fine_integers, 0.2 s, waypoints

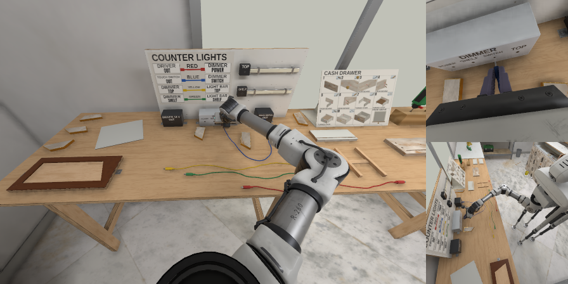R 936 -114 43, 65 -2 -76, -4 -100 -1, 11. Base. Head -4 41. Camera 254 -6 509, 75 -5 -66, -7 -100 0
93619,-11400,4288,29411,-572,10916,1061,0,0,0,-702,7149

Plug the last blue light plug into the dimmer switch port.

94617,-11470,4288,29359,-541,11009,18,42,28,-3,-670,7142
